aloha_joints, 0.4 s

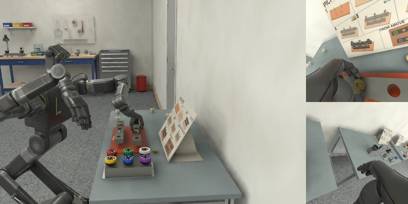R joints 133 71 -95 101 -103 96 -128, 474 -432 320, 0 0 -100, 88 -47 0, 96, tips 15 -12 123, 21 106 124, 4 106 125, -13 107 122, -28 104 102. L joints 104 20 -102 96 68 -103 128, 526 106 93, 0 -1 -100, -59 -81 1, 34, tips 15 -22 125, 23 -71 125, 6 -71 125, -10 -41 66, -22 -40 59. Torso joints 226. Base. Camera 1073 -1407 706, -27 93 -26, 96 28 -1
[1.812, 0.348, -1.784, 1.676, 1.178, -1.789, 2.239, 0.35, 0.015, -0.022, 0.125, 0.023, -0.071, 0.125, 0.006, -0.071, 0.125, -0.010, -0.041, 0.066, -0.022, -0.040, 0.059, 2.322, 1.242, -1.661, 1.761, -1.806, 1.677, -2.228, 1.00, 0.015, -0.012, 0.123, 0.021, 0.106, 0.124, 0.004, 0.106, 0.125, -0.013, 0.107, 0.122, -0.028, 0.104, 0.102, 0.226, 0.000, 0.000, 0.000]

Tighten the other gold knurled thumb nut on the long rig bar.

[1.892, 0.123, -1.973, 1.242, 1.686, -1.899, 2.776, 0.25, 0.015, -0.029, 0.125, 0.023, -0.066, 0.125, 0.006, -0.067, 0.125, -0.010, -0.040, 0.066, -0.021, -0.039, 0.060, 2.322, 1.241, -1.661, 1.762, -1.806, 1.677, -2.226, 1.00, 0.015, -0.012, 0.123, 0.021, 0.106, 0.124, 0.004, 0.106, 0.125, -0.013, 0.107, 0.122, -0.028, 0.104, 0.102, 0.227, 0.000, 0.000, 0.000]
